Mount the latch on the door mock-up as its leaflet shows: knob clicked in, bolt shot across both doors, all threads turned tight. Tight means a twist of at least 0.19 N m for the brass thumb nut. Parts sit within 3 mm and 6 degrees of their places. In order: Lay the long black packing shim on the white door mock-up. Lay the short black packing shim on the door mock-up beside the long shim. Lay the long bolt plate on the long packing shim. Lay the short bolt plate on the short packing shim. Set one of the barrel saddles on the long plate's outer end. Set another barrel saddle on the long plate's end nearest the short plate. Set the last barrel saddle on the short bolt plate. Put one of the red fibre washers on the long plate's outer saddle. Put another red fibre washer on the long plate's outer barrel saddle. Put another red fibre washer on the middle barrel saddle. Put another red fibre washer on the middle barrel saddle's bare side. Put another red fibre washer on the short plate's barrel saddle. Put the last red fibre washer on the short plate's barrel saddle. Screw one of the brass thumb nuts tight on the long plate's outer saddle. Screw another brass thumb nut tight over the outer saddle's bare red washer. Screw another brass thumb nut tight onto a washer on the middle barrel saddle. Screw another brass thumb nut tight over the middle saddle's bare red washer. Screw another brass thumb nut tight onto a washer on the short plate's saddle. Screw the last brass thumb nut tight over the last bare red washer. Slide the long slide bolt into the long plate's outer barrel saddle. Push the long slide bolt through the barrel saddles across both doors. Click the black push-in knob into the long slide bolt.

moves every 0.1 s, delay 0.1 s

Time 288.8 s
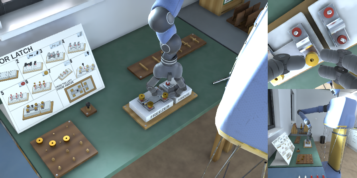C545 R534762502500600500597500526022t500477659i515521660m485521660e567630594

R501499499500450500500
R501499499500450500500t500501500i500499500e499492501
R500498499500450500500t500504499i500498499m500498499
R500498499500450501500t500501500i500499500m500499500
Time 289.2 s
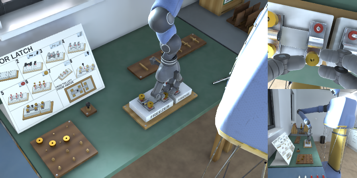C545 R534762502500600500555500584021t500477659i515521660m485521660e565626593

R500499499500450501500t500503498i500497499m500497499e499492500
R500499499500452500500t500501500i500499500m500499500
R500499498500467500500t500504500i500495500m500496500
R501499499500486500500t500499501m500496501
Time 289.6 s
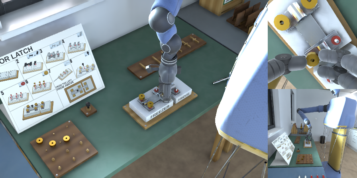C545 R534762502500600500488500599017t500480658i515519660m485519659e563624593

Ri500496501m500496501
Ri500501500m500495500
R500499498501500500500i500501500m500495500
R500499498501501500500m500495500
